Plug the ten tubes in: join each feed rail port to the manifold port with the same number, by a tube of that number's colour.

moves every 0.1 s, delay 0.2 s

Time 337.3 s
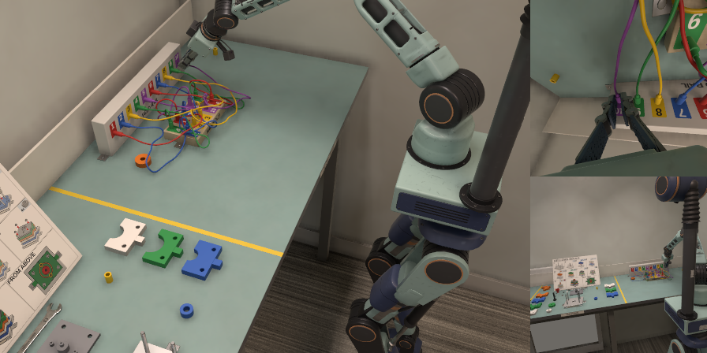C543 R438735625450577540467526409010e545643567

hold
R483499503
R484499503
R484500503
hold
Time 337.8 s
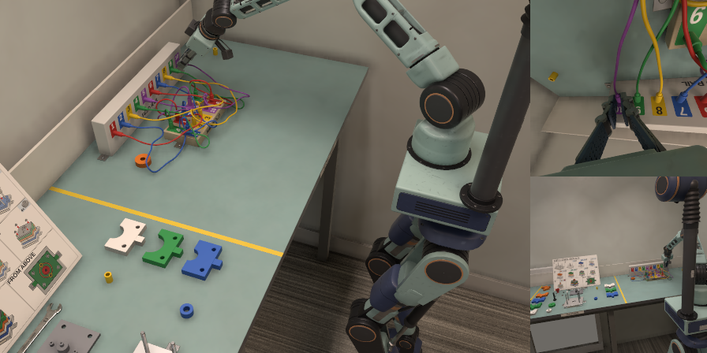C543 R437734626450576540467526409010e545644567

hold
R484499503
R489499502501499503500
R494500501500500502500
R498501500500500500500
R501501499
hold
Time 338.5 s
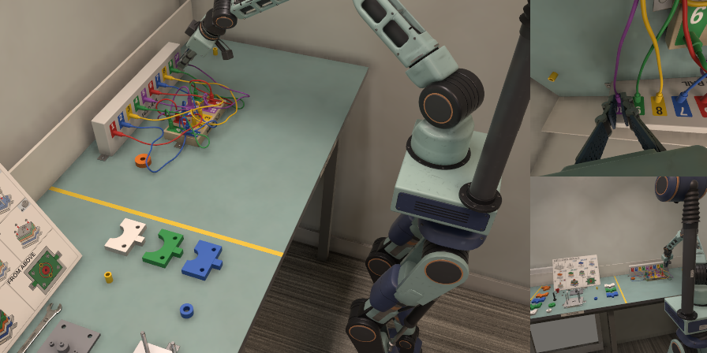C543 R437734626450576540466526409010e545643567

R501501499
R501501499499500499500
hold
hold
R502501499500500499510
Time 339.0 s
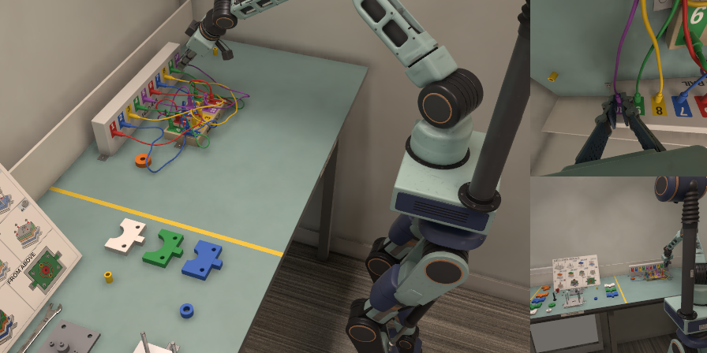C543 R437734626450576540467526409010e545643567

R502501499500500499508
hold
hold
hold
R502496498
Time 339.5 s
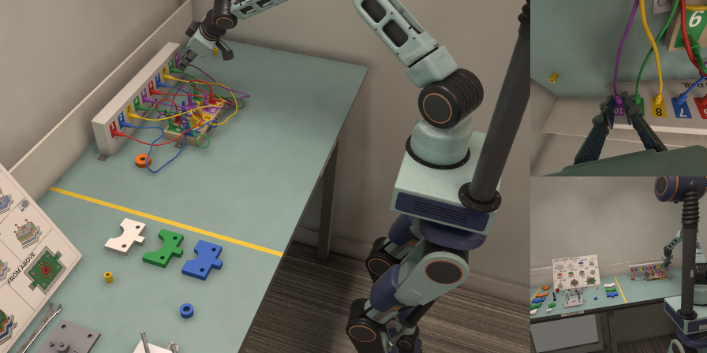C543 R437735625450577540467526409018e545643567

R506491495
R511482492
R515475489
R518468487
R520463485499500500540
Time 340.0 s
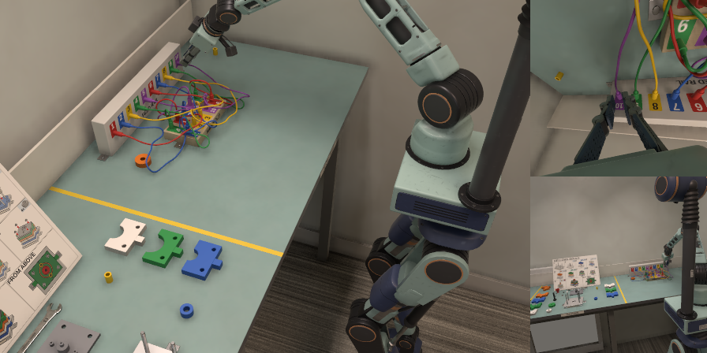C543 R442727622450577541467526409018e550635564

R521461487499500500540
R520461488500500500540
R517465490500500499532
R513470492
R510478495
